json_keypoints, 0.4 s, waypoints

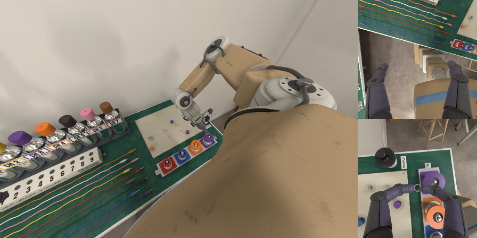R 213 -457 89, -19 -43 -88, -91 42 -1, 11, tips 0 -14 129, 0 13 130. L 294 183 448, 0 0 -100, 0 -100 0, 126, tips 0 75 146, 0 -74 147. Base. Head -49 51. Camera 67 -59 664, 41 -48 -77, -76 -65 0
{"right": {"points": [236.4, -406.0, 195.4, 227.1, -463.5, 89.5, 199.5, -450.6, 89.2], "thumb": [0.0, -13.9, 129.1], "index": [0.0, 13.2, 129.8]}, "left": {"points": [294.3, 182.7, 568.1, 294.1, 109.7, 448.0, 294.0, 255.8, 448.1], "thumb": [0.0, 74.6, 146.0], "index": [0.0, -74.0, 146.6]}, "base": [0.0, 0.0, 0.000], "head": [-0.861, 0.883]}

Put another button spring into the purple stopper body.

{"right": {"points": [198.6, -405.6, 188.3, 172.5, -456.2, 82.2, 156.6, -444.1, 82.1], "thumb": [0.0, -9.7, 127.1], "index": [0.0, 7.1, 126.6]}, "left": {"points": [294.1, 182.7, 568.1, 294.0, 109.6, 448.2, 293.9, 255.7, 448.1]}}
